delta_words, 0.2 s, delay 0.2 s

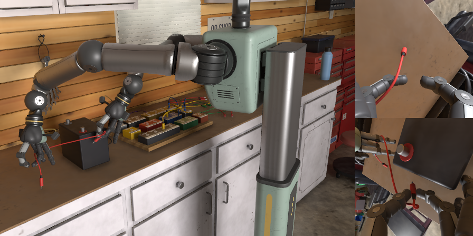R -308 514 1273, -55 79 -28, 30 50 81, 5, tips 0 -13 144, 23 85 141, 0 10 147, -23 85 143. L -526 565 1112, -9 92 -38, -22 -39 -90, 20, tips 0 20 129, 23 -103 129, 0 -18 131, -23 -109 123. Base. Camera 658, -1 33 94, 100 2 0

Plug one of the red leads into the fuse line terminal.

R left 1 near 1 tipaway 0 close 5t500524487i500494503m500465477r500504497 L left 1 down 3 away 1 tipaway 0 close 1t500500500i500500500m500501501r500497495 B500500500
